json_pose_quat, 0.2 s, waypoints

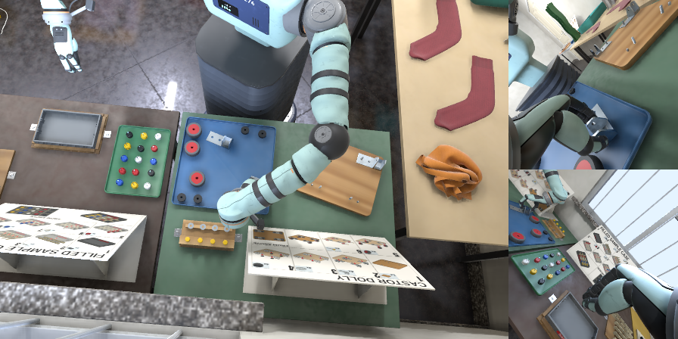R 470 -299 219, 14 10 -98, 81 57 17, 0, tips 12 34 104, 18 42 105, 4 41 105. L 473 271 30, 0 0 -100, 98 19 0, 23, tips 13 -22 104, 17 -57 105, 3 -57 105. Base. Camera 731 373 1065, -31 -12 -94, -52 85 6
{"right": {"position": [0.470, -0.299, 0.219], "rotation": [0.041, 0.459, 0.884, 0.077], "gripper": 0.000, "thumb": [0.012, 0.034, 0.104], "index": [0.018, 0.042, 0.105], "middle": [0.004, 0.041, 0.105]}, "left": {"position": [0.473, 0.271, 0.030], "rotation": [0.001, -0.638, -0.770, 0.000], "gripper": 0.023, "thumb": [0.013, -0.022, 0.104], "index": [0.017, -0.057, 0.105], "middle": [0.003, -0.057, 0.105]}, "base": [0.000, 0.000, 0.000]}

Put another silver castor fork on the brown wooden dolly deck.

{"right": {"thumb": [0.013, 0.038, 0.103], "index": [0.017, 0.039, 0.105], "middle": [0.004, 0.040, 0.105]}, "left": {"gripper": 0.008, "thumb": [0.014, -0.036, 0.100], "index": [0.017, -0.047, 0.102], "middle": [0.003, -0.052, 0.103]}}
